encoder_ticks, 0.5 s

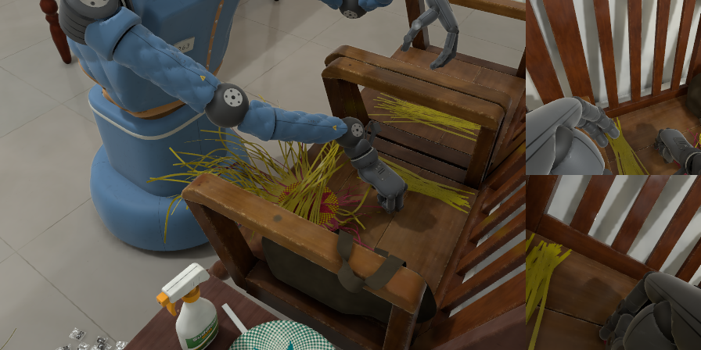R joints 83 -13 -83 36 9 -53 89, 774 72 14, 17 9 -98, 97 -19 15, 0, tips 23 43 81, 23 47 124, 6 44 75, -13 40 66. L joints 75 35 -15 99 62 -101 47, 691 252 320, -19 -52 -83, -96 -6 26, 60, tips 17 -9 124, 27 -85 125, 6 -85 125, -16 -85 121. Torso joints 27. Camera 991 -699 859, -45 55 -71, 78 63 0
2987,1894,1105,2453,2155,1445,3062,0,23,43,81,23,47,124,6,44,75,-13,40,66,2906,2450,1877,3170,2751,898,2579,60,17,-9,124,27,-85,125,6,-85,125,-16,-85,121,27

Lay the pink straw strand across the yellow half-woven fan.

2982,1913,1109,2488,2162,1420,3058,0,23,44,81,23,48,124,6,43,75,-13,40,66,2907,2450,1877,3170,2751,898,2579,60,17,-9,124,27,-85,125,6,-85,125,-16,-86,121,26
